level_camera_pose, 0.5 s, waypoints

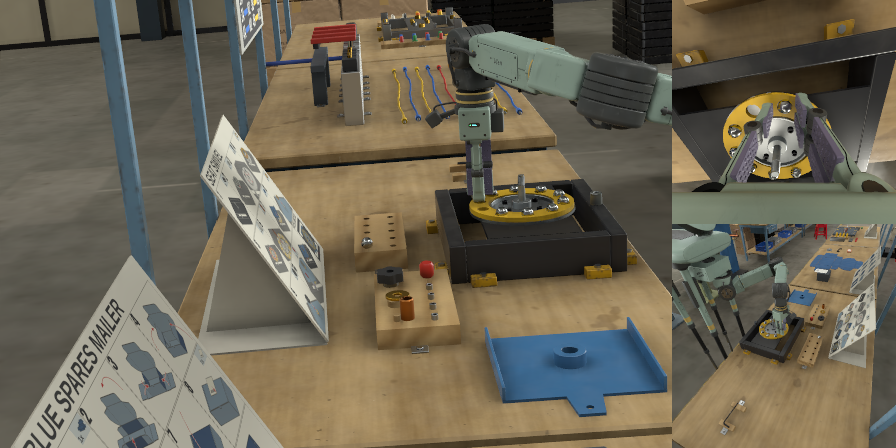R 207 511 1811, 0 100 0, 18 0 98, 28. Base. Camera 614, -3 29 96, 100 9 0
R552628703500600500518500598028 B500500500

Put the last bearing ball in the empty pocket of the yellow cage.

R532619696500600500512500599028
